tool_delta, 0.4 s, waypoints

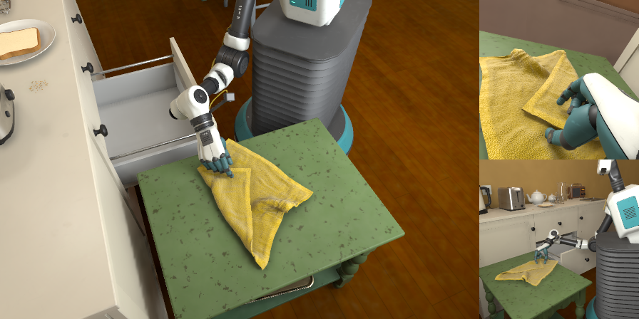R -29 820 590, 43 89 -17, 6 -21 -97, 27, tips 14 17 124, 15 75 125, 7 44 74, -10 40 65, -21 39 59. Camera 1383, 0 80 60, 100 0 0

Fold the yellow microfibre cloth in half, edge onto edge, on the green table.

R522506509522501497499t501501501i500501501m499500501r500500500l500500500
